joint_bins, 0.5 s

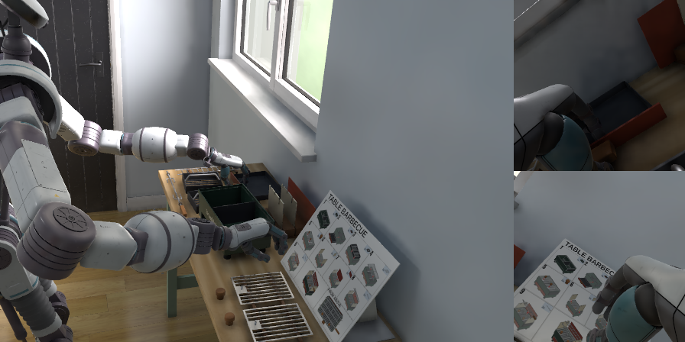R joints 27 79 -49 114 -28 -36 107, 645 -459 187, 61 -2 -79, 79 -3 61, 24, tips 22 36 153, 30 80 155, 6 81 155. L joints 38 31 -35 82 14 -45 34, 825 251 29, 27 -1 -96, -96 2 -27, 36, tips 22 -30 153, 30 -86 155, 6 -86 154. Torso joints 561. Base. Camera 42 -1601 1053, 38 82 -43, 92 -39 7

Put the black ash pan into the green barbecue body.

128 128 128 128 128 128 128 52 128 128 128 128 128 128 128 128 128 128 128 128 128 128 128 128 32 130 106 121 128 143 124 128 137 125 128 128 128 128
